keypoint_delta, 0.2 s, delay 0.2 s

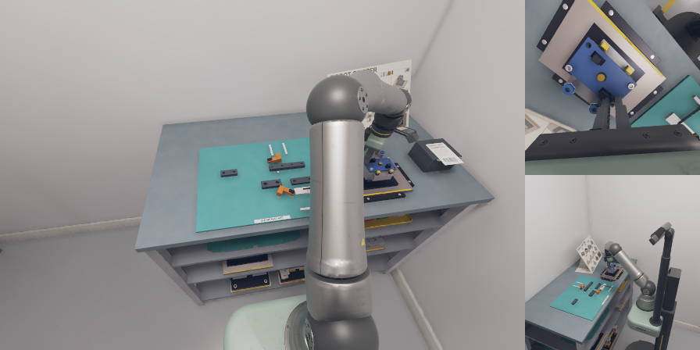R 375 562 570, 0 100 0, -56 0 -83, 9. Base. Head -9 49. Camera 660, 0 75 66, 100 0 0

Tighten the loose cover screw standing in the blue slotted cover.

R500501500509500513491500488 B500500500 E499500
